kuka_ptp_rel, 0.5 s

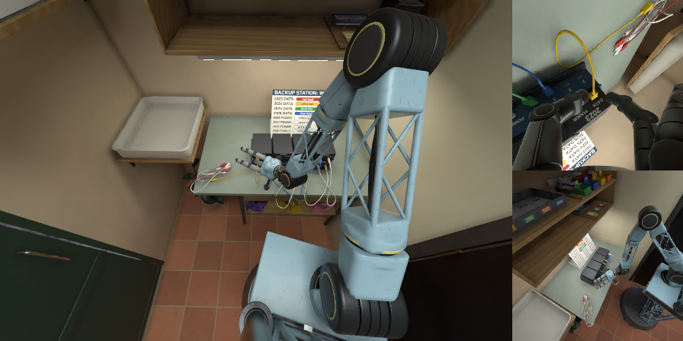R joints -13 42 16 140 -19 -51 -52, 542 365 127, 49 64 -59, -22 75 63, 29, tips 0 -27 176, 30 124 157, 0 25 178, -30 125 157. Torso joints 600. Base. Camera 7 224 899, 53 16 -83, 28 -96 0

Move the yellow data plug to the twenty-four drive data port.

PTP_REL {A1 -13.31, A2 -5.04, A3 -2.39, A4 -3.62, A5 35.38, A6 11.27, A7 -34.54}
GRIP(28.7)
